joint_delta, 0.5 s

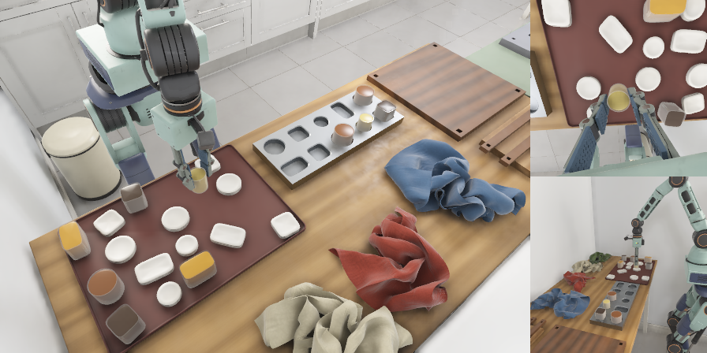R joints -1 23 -14 120 8 37 -27, 431 -78 106, 0 -1 -100, 17 -99 1, 36. Torso joints 400. Base. Camera 868 -256 669, -48 40 -78, 62 79 2

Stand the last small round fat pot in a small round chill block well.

R327489509514496498683464
